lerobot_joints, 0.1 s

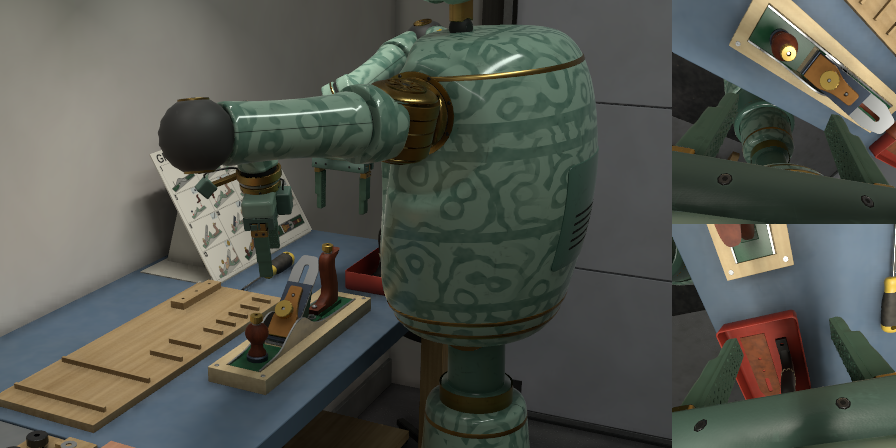R joints 102 47 -111 131 109 -88 20, 374 -177 1073, 1 1 -100, 100 1 1, 80. L joints 107 67 -113 146 107 -80 123, 313 206 1097, 1 -20 -98, 38 -91 19, 80. Torso joints 458. Base. Camera -453 1501 1616, 43 -85 -30, -89 -45 0
{"right_j1.pos": 102.1, "right_j2.pos": 46.9, "right_j3.pos": -111.3, "right_j4.pos": 131.0, "right_j5.pos": 108.9, "right_j6.pos": -88.3, "right_j7.pos": 19.8, "right_grip.pos": 73, "left_j1.pos": 106.6, "left_j2.pos": 67.0, "left_j3.pos": -113.5, "left_j4.pos": 145.7, "left_j5.pos": 107.3, "left_j6.pos": -80.4, "left_j7.pos": 123.2, "left_grip.pos": 73, "t1.pos": 457.7, "forward.pos": 0.0, "left.pos": 0.0, "turn_left.pos": 0.0}

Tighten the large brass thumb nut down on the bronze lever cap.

{"right_j1.pos": 102.2, "right_j2.pos": 47.0, "right_j3.pos": -111.3, "right_j4.pos": 131.1, "right_j5.pos": 108.8, "right_j6.pos": -88.4, "right_j7.pos": 19.8, "right_grip.pos": 73, "left_j1.pos": 107.7, "left_j2.pos": 66.2, "left_j3.pos": -113.5, "left_j4.pos": 145.6, "left_j5.pos": 109.7, "left_j6.pos": -82.3, "left_j7.pos": 121.8, "left_grip.pos": 73, "t1.pos": 457.6, "forward.pos": 0.0, "left.pos": 0.0, "turn_left.pos": 0.0}
